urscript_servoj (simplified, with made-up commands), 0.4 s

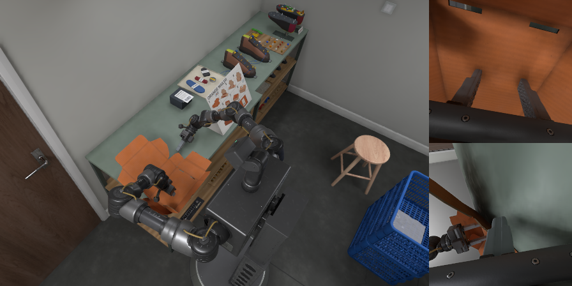R joints 72 35 -119 56 1 57 -33, 609 -215 25, 1 89 -46, 2 -46 -89, 0. L joints 87 12 -115 99 -51 -6 86, 468 36 17, 1 -24 -97, 100 3 0, 58. Torso joints 744. Base. Camera -88 520 1443, 31 -52 -80, -81 -58 6
right: servoj([1.2589, 0.6157, -2.0712, 0.9776, 0.0104, 0.9977, -0.5715])
right: rq_move(255)
left: servoj([1.5112, 0.2162, -2.0078, 1.7317, -0.8899, -0.1126, 1.5030])
left: rq_move(121)
set_torso([0.744])
set_base([0.000, 0.000, 0.0000])

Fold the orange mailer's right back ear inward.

right: servoj([1.2854, 0.6484, -2.0752, 1.1684, -0.0054, 0.8474, -0.5742])
right: rq_move(254)
left: servoj([1.4907, 0.2103, -2.0178, 1.7087, -0.8756, -0.1215, 1.4844])
set_torso([0.743])
set_base([0.000, 0.000, -0.0001])
